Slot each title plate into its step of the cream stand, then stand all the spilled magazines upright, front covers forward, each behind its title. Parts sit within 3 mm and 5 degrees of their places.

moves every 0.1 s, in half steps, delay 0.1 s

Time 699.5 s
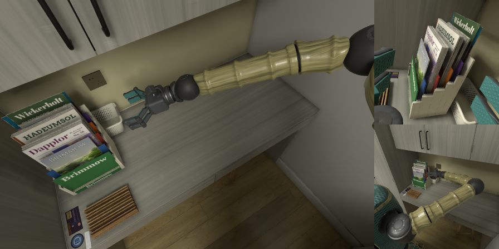C556 R436639356405524480480504598112e602584351

hold
hold
hold
hold
hold
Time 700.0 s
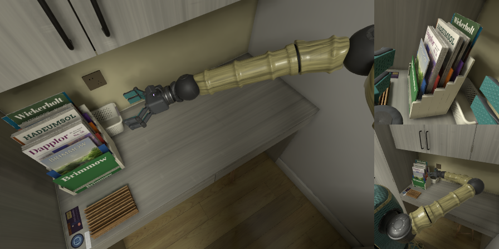C556 R436639356405524479480504598112e602584351

hold
hold
hold
hold
hold
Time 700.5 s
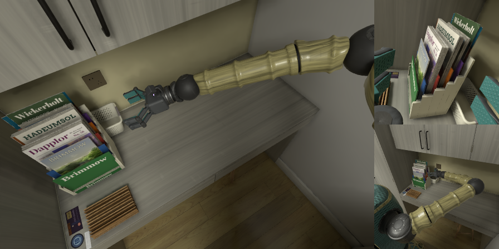C556 R436639356405524479480504598112e602584351

done
